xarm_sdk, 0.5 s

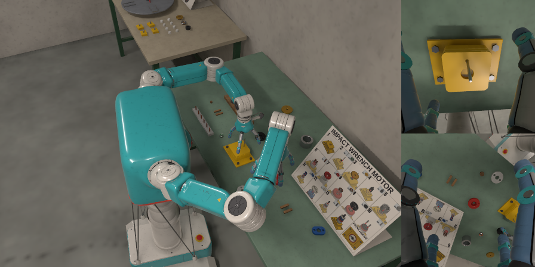R 398 -303 335, 0 0 -100, 0 100 0, 126, tips 0 -73 123, 72 0 123, 0 72 123, -72 0 123. L 426 48 95, 5 -6 -100, 82 -56 8, 126, tips 0 70 123, 94 0 110, 0 -70 124, -96 0 108. Base. Camera -4 -992 1329, 14 67 -73, 97 -23 -2
right.set_servo_cartesian([397.6, -302.5, 334.9, 179.8, 0.1, 179.8])
right.set_gripper_position(850)
right.move_thumb(0.0, -72.6, 123.2)
right.move_index(72.4, 0.0, 123.3)
right.move_middle(0.0, 72.4, 123.3)
right.move_ring(-72.4, 0.0, 123.3)
left.set_servo_cartesian([425.5, 47.7, 95.3, 175.4, 1.3, 55.6])
left.set_gripper_position(850)
left.move_thumb(0.0, 70.3, 123.4)
left.move_index(94.3, 0.0, 110.3)
left.move_middle(0.0, -69.7, 123.8)
left.move_ring(-96.2, 0.0, 108.5)
base.move(0.0, 0.0, 0.0)

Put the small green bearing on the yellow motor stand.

right.set_servo_cartesian([397.4, -302.5, 335.0, 179.8, 0.1, 179.8])
right.move_thumb(0.0, -72.5, 123.2)
right.move_index(72.3, 0.0, 123.3)
right.move_middle(0.0, 72.3, 123.3)
right.move_ring(-72.3, 0.0, 123.3)
left.set_servo_cartesian([409.8, 76.9, 134.2, 176.1, 0.5, 48.0])
left.set_gripper_position(614)
left.move_thumb(0.0, 53.8, 123.4)
left.move_index(96.0, 0.0, 109.1)
left.move_middle(0.0, -48.7, 123.8)
left.move_ring(-96.4, 0.0, 108.3)
